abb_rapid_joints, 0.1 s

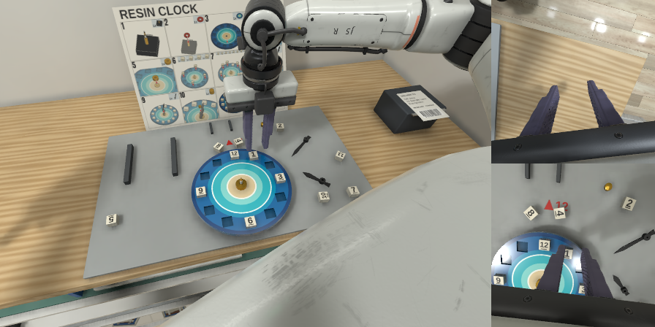R joints 91 56 -92 109 -90 88 74, 439 -260 71, 0 0 -100, -36 -93 0, 28. L joints 110 52 -110 89 -78 86 -142, 505 316 127, 1 0 -100, -5 100 0, 50. Torso joints 364. Base. Head -32 52. Camera 133 -39 476, 52 -33 -79, -53 -85 0
T_ROB_R: MoveAbsJ [90.6,56.0,-92.3,108.5,-90.4,88.0,73.6], vmax, fine, tool0;
T_ROB_R: g_MoveTo 27.9;
T_ROB_L: MoveAbsJ [109.9,51.6,-110.0,89.3,-77.9,85.8,-141.7], vmax, fine, tool0;
T_ROB_L: g_MoveTo 50.2;
Set_torso [363.8];
Set_base [0.0,0.0,0.0];
Set_head [-31.9,52.0];

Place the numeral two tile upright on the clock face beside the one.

T_ROB_R: MoveAbsJ [89.7,58.7,-92.0,102.4,-90.8,87.7,68.1], vmax, fine, tool0;
T_ROB_R: g_MoveTo 31.9;
T_ROB_L: MoveAbsJ [109.9,51.6,-110.0,89.3,-77.9,85.7,-141.8], vmax, fine, tool0;
Set_base [-0.2,0.0,0.0];
